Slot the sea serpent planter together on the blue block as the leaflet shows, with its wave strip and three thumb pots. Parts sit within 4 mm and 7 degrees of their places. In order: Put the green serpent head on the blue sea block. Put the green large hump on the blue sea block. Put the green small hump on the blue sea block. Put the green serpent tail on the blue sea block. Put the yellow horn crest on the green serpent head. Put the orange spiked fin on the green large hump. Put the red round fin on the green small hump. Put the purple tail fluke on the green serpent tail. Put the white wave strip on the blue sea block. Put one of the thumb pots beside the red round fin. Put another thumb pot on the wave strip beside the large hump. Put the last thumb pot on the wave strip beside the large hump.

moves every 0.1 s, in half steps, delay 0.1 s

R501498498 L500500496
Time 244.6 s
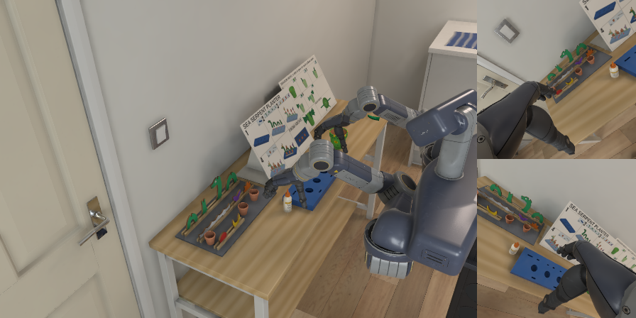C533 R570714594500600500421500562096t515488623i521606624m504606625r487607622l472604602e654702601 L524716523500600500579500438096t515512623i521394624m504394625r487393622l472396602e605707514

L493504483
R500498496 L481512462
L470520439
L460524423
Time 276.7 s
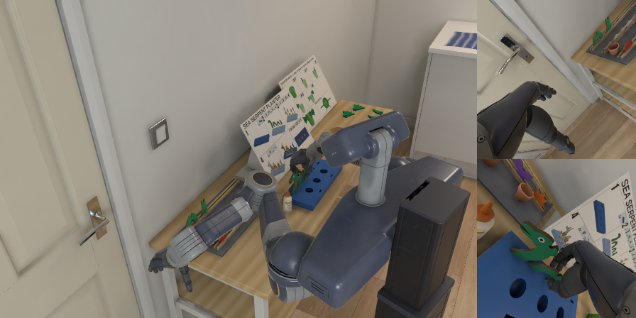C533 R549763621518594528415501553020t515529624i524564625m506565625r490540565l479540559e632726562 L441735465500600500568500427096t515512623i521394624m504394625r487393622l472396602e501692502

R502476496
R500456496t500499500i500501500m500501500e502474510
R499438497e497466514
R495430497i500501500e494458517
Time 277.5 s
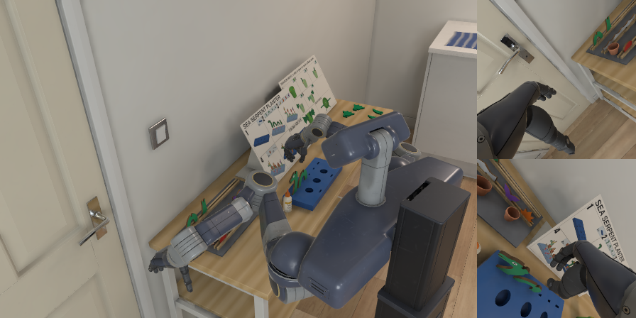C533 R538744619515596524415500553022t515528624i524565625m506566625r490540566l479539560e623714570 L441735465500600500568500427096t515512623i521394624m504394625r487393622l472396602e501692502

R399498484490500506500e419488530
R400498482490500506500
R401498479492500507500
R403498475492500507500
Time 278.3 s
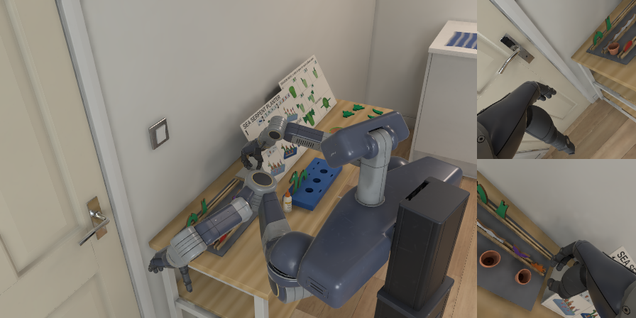C533 R495744606508599511415501553022t515528624i524565625m506566625r490540566l479539560e589710575 L440735465500600500568500427096t515512623i521394624m504394625r487393622l472396602e501692502

R418498440496500505500e427494491
R418498440496500505500e426494487
R419498438496500505500e422494482
R419498438496500503500e423496476
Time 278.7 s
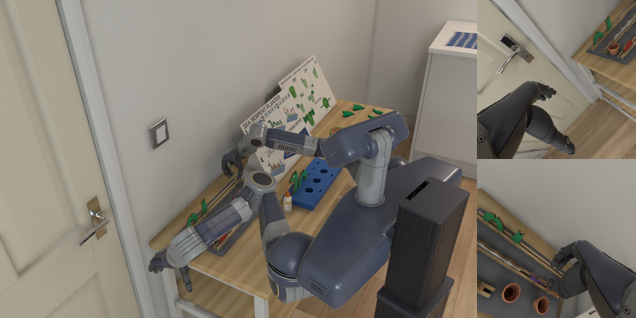C533 R476744593505600507415501553022t515528624i524565625m506566625r490540566l479539560e573708572 L440735465500600500568500427096t515512623i521394624m504394625r487393622l472396602e501692502

R418498440496500503500e421494471
R418498440496500505500e421492466
R418500440496500505500e424490461
R418500440496500505500e423490453
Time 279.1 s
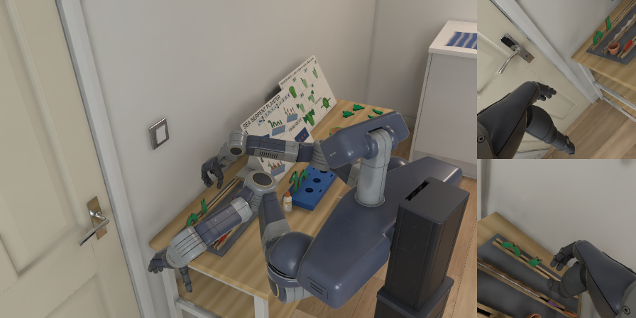C533 R457744579503600504415501553022t515528624i524565625m506566625r490540566l479539560e556707565 L440735465500600500568500427096t515512623i521394624m504394625r487393622l472396602e501692502

R421504439496500505500e423494447
R425516444497500505500e431502444
R443540457498500504500e450516451
R467560473e469522467
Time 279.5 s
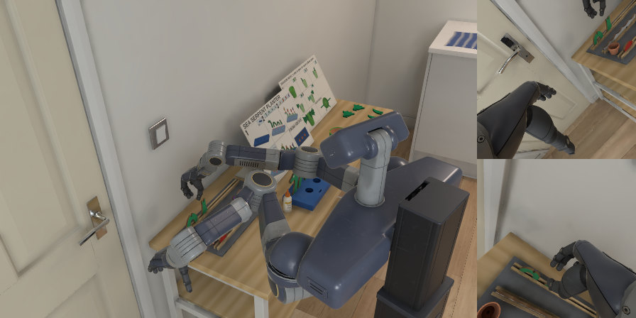C533 R441748567501600501415501553022t515528624i524565625m506566625r490540566l479539560e541707553 L440735465500600500568500427096t515512623i521394624m504394625r487393622l472396602e501692502

R486556489499500502500e486524482
R497538496
R503518499
hold
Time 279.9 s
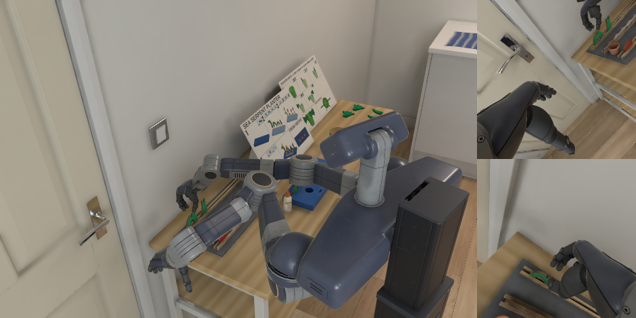C533 R439757566500600500415500553022t515528624i524565625m506566625r490540566l479539560e540711551 L440735465500600500568500427096t515512623i521394624m504394625r487393622l472396602e501692502

hold
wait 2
R504498500
R506498501
hold
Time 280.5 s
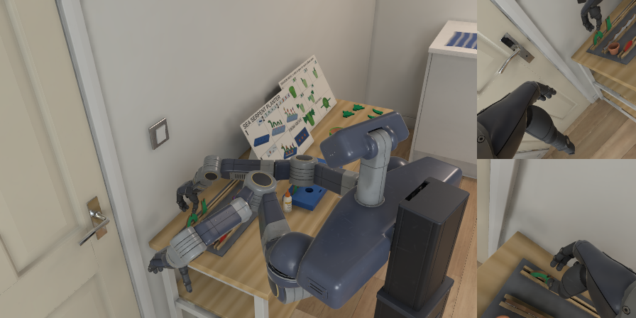C533 R439757566500600500415500553022t515528624i524565625m506566625r490540566l479539560e540711552 L440735465500600500568500427096t515512623i521394624m504394625r487393622l472396602e501692502

hold
hold
R502512501
R502526501
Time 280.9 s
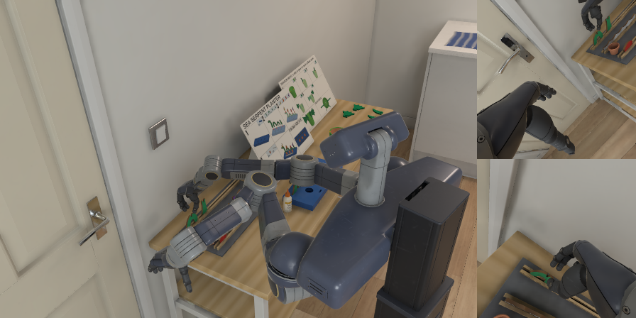C533 R439758566500600500415500553022t515528624i524565625m506566625r490540566l479539560e540711552 L440735465500600500568500427096t515512623i521394624m504394625r487393622l472396602e501692502

R502534501
R503534499
R503528499
R503520499
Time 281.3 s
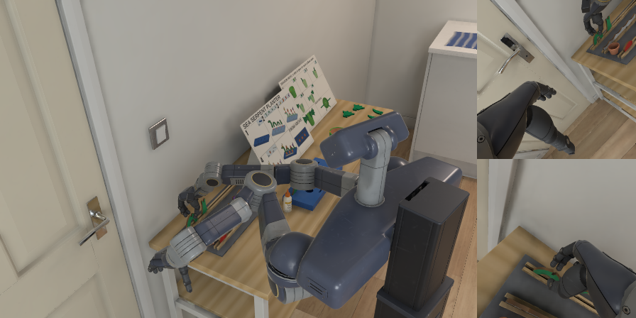C533 R439766567500600500415500553022t515528624i524565625m506566625r490540566l479539560e540715551 L440735465500600500568500427096t515512623i521394624m504394625r487393622l472396602e501692502

R503508499
hold
Rt500503500i500496500m500496500
Rt500504500i500495500m500495500
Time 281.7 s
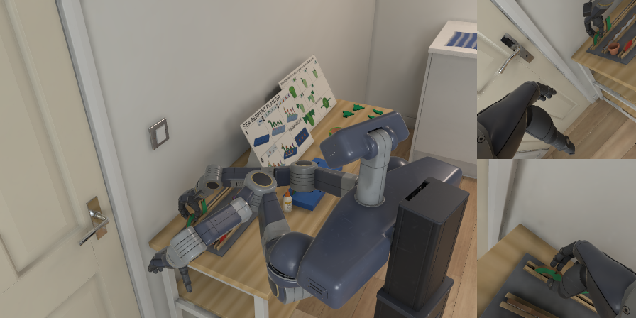C533 R439767567500600500415500553021t515529624i524564625m506565625r490540566l479539560e541716551 L440735465500600500568500427096t515512623i521394624m504394625r487393622l472396602e501692502

Ri500495500
Rt500504500i500495500m500495500
Rt500503500i500495500m500495500
Rt500503500i500495500m500495500
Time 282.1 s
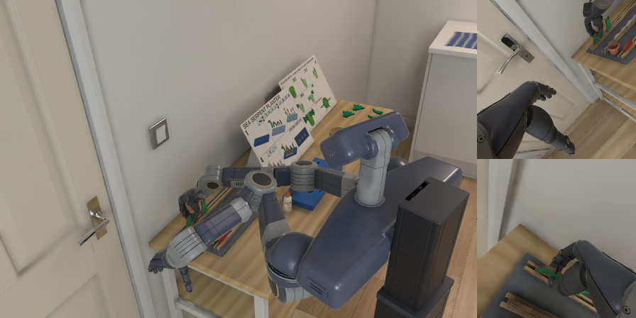C533 R439767567500600500415500553009t515534624i524558626m506558625r490540566l479539560e541716551 L440735465500600500568500427096t515512623i521394624m504394625r487393622l472396602e501692502

Rt500503500i500494500m500495500
Rt500504500i500494500m500495500
Ri500496500m500495500
Rt500504498i499497498m500498498
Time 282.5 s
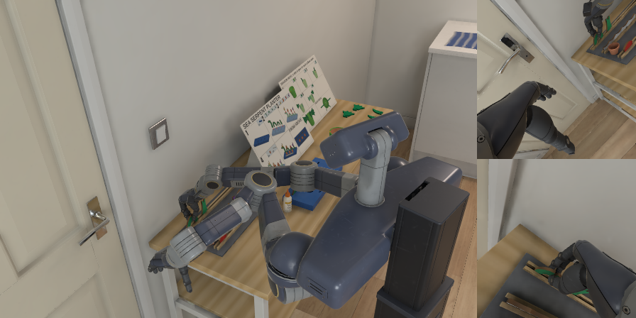C533 R439767567500600500415500553003t515535625i525554627m506554626r490540566l479539560e541716551 L440735465500600500568500427096t515512623i521394624m504394625r487393622l472396602e501692502

Rt501510496i498495497m500497497r500500497l501500498
Rt501515494i498493496m500495496
Rt501514495r500500497l501500497
R503498499i498492497m499494497r500500497l501500497
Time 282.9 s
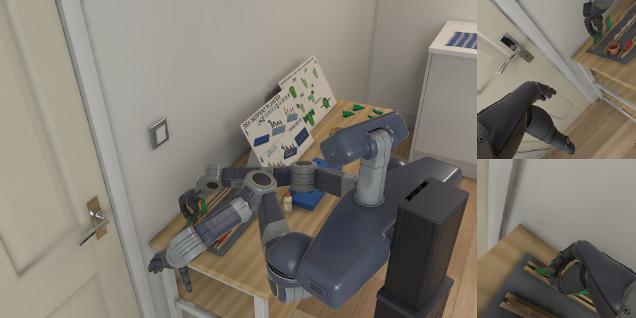C533 R439767567500600500415500553002t515537623i524554625m507554625r490540563l479539557e541716551 L440735465500600500568500427096t515512623i521394624m504394625r487393622l472396602e501692502

Rr500500497
Rr500500497l500500498
Rr500500497l500500498
R503496499
R503480499t502513496r500501498l500501498
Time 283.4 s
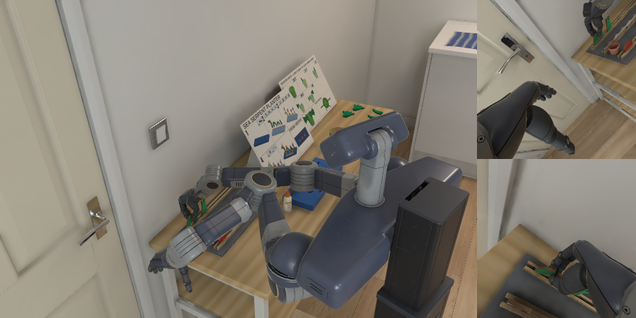C533 R439767567500600500415500553001t515537623i524553625m506554625r490540559l479539554e540716551 L440735465500600500568500427096t515512623i521394624m504394625r487393622l472396602e501692502

R504462497
R504460497
R503468499r499501498l500501499
R503482499
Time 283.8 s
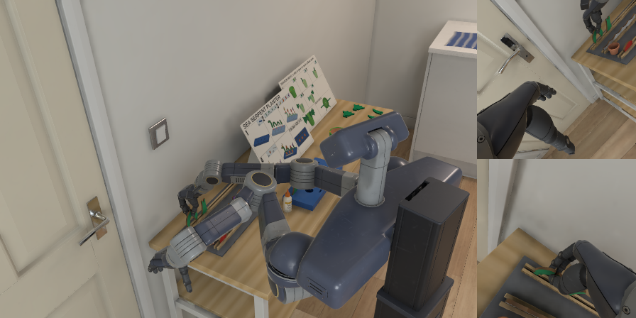C533 R439761566500600500415500553001t515537624i524553625m506554625r491541558l479540553e540713551 L440735465500600500568500427096t515512623i521394624m504394625r487393622l472396602e501692502

hold
Rr500502499l500501499
hold
R503496499
R503478499
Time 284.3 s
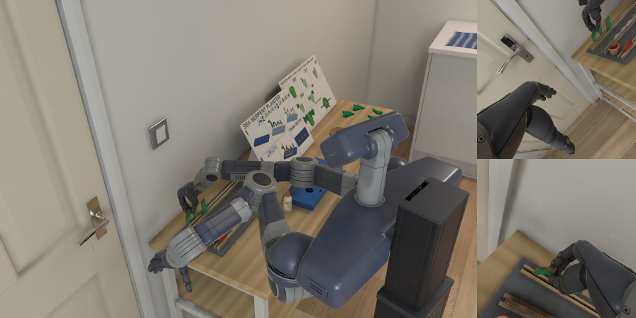C533 R439759566500600500415500553001t515537624i524553625m506554625r490543556l478542551e540712551 L440735465500600500568500427096t515512623i521394624m504394625r487393622l472396602e501692502

R503454499e497476501
R503428499e497460501
R505412503e496452500
R525412512
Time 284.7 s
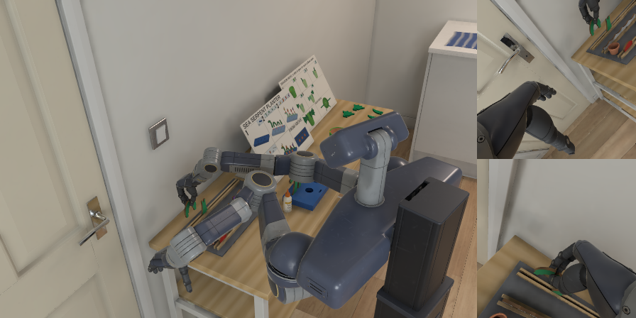C533 R439745567500600500415500553001t515537624i524553625m506554625r490543556l478542551e540705552 L440735465500600500568500427096t515512623i521394624m504394625r487393622l472396602e501692502

R548426525
R569454540
R585482550
R590496553e578514554
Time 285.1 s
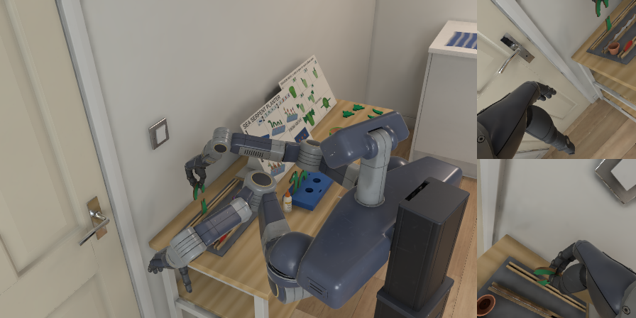C533 R453734575500600501415500553001t515537624i524553625m506554625r490543556l478542551e552703563 L440735465500600500568500427096t515512623i521394624m504394625r487393622l472396602e501692502

R591500551e582514546
R591500551e579516538
R591498551e578514531
R589500550498502499500e579512525
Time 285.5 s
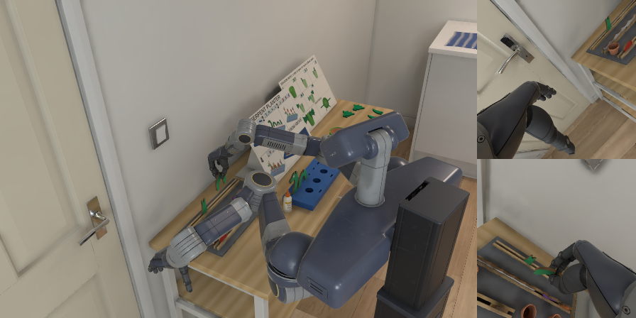C533 R473734587500600500415500553001t515537624i524553625m506554625r490543556l478542551e571706572 L440735465500600500568500427096t515512623i521394624m504394625r487393622l472396602e501692502

R588500552
R588500552
R588498552
R589498550e569512505
